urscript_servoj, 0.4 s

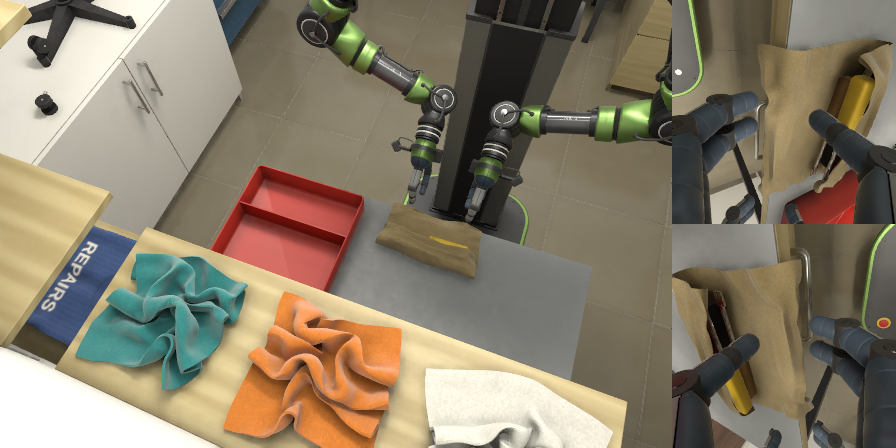R joints -88 -39 106 -72 -80 -66, 254 -123 50, 49 4 -87, -87 3 -49, 40, tips 0 -29 145, 12 28 146, -12 28 147. L joints -88 -27 101 -71 -81 -72, 256 25 50, 49 -7 -87, 87 3 49, 41, tips 0 29 146, 12 -29 146, -12 -29 146. Torso joints 751. Base. Camera 951 33 1183, -42 -24 -88, -38 92 -8
servoj([-1.5321, -0.6862, 1.8523, -1.2540, -1.3882, -1.1520]) # right
rq_move(174) # right
set_thumb([0.000, -0.029, 0.145]) # right
set_index([0.012, 0.028, 0.146]) # right
set_middle([-0.012, 0.028, 0.147]) # right
servoj([-1.5422, -0.4681, 1.7551, -1.2391, -1.4121, -1.2487]) # left
rq_move(173) # left
set_thumb([0.000, 0.029, 0.146]) # left
set_index([0.012, -0.029, 0.146]) # left
set_middle([-0.012, -0.029, 0.146]) # left
set_torso([0.751])
set_base([0.000, 0.000, 0.0000])

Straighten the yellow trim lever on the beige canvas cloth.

servoj([-1.5308, -0.6865, 1.8523, -1.2544, -1.3862, -1.1514]) # right
set_index([0.012, 0.027, 0.146]) # right
servoj([-1.4670, -0.4664, 1.7763, -1.2349, -1.3444, -1.2896]) # left
rq_move(174) # left
set_index([0.012, -0.028, 0.146]) # left
set_middle([-0.012, -0.028, 0.146]) # left
set_base([0.000, 0.000, 0.0001])
